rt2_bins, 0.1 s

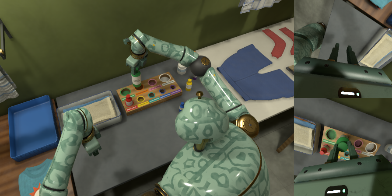R 720 -105 173, 20 3 -98, 25 -97 2, 29. L 481 285 191, 1 0 -100, 100 -6 1, 25. Base. Camera 63 326 967, 48 -36 -80, -64 -77 -4

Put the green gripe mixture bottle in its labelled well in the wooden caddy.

0 130 136 128 128 128 129 199 128 128 128 128 128 128 196 128 128 128
